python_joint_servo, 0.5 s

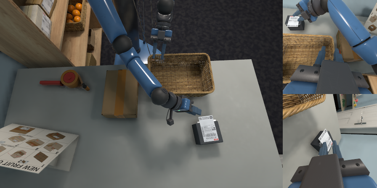R joints -7 38 61 44 -58 -143, 771 2 165, 55 66 -52, 32 40 86, 20. L joints -35 -1 138 0 -81 0, 453 -47 238, 67 -47 -57, -57 -82 0, 30. Torso joints 640. Base. Camera 782 -275 879, -28 10 -95, 43 90 -3
right.servo_j([-0.123, 0.671, 1.070, 0.763, -1.018, -2.498])
right.gripper.move(0.020)
left.servo_j([-0.616, -0.026, 2.407, -0.004, -1.417, 0.002])
left.gripper.move(0.030)
torso.move(0.640)
base.move(0.000, 0.000, 0.000)

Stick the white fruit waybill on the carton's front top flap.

right.servo_j([-0.123, 0.674, 1.094, 0.752, -1.037, -2.476])
left.servo_j([-0.615, -0.006, 2.424, -0.003, -1.454, 0.001])
torso.move(0.588)
